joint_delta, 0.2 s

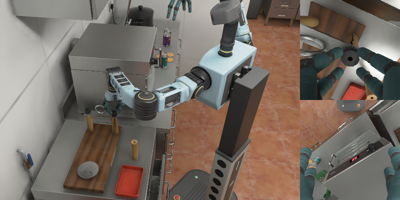R joints 157 4 -111 57 -25 115 146, 349 -14 594, 0 0 -100, 0 100 0, 112, tips 19 -66 131, 19 66 131, -19 66 131, -19 -66 131. L joints 10 99 -14 116 -87 81 -99, 394 425 197, 5 4 -100, -54 -84 -6, 20, tips 18 18 131, 19 -18 131, -19 -18 131, -19 18 131. Torso joints 865. Base. Camera -480 1130 1178, 51 -58 -64, -74 -67 1

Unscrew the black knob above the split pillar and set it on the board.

L505495497499496502121501t500500500i500500500m500500500r500500500 B500500500
